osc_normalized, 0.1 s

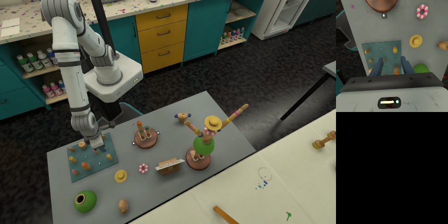R 385 -335 887, 0 1 -100, 90 -44 0, 50. Base. Camera 843 -414 1662, -35 46 -82, 79 61 1

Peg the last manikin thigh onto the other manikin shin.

[-0.057, -0.156, -0.050, 0.000, 0.000, 0.000, 0.10, 0.000, 0.000, 0.000]
